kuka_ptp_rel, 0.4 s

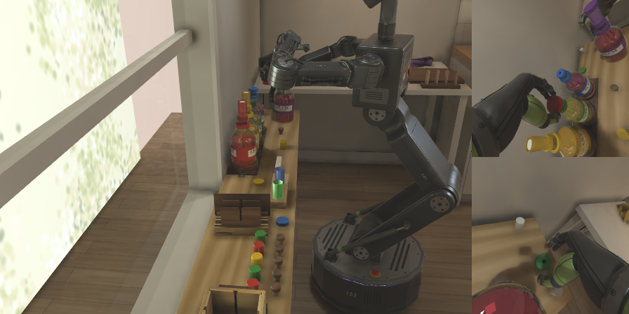R joints 78 47 -96 83 -128 58 -96, 599 -286 62, -1 17 -98, 86 -50 -9, 65, tips 15 7 124, 24 87 125, 6 87 125, -10 40 66, -21 40 59. L joints 98 50 -81 125 64 -74 43, 465 120 305, 22 10 -97, -82 55 -13, 35, tips 15 -20 124, 24 -69 126, 6 -70 125, -10 -42 56, -22 -42 51. Torso joints 386. Base. Camera -291 1777 825, 44 -79 -44, -88 -47 -4

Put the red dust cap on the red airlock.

R: PTP_REL {A1 0.00, A2 -0.04, A3 0.01, A4 -0.10, A5 0.06, A6 -0.02, A7 -0.08}
L: PTP_REL {A1 0.00, A2 17.64, A3 4.50, A4 4.36, A5 5.80, A6 1.88, A7 -7.73}
L: GRIP(19.7)
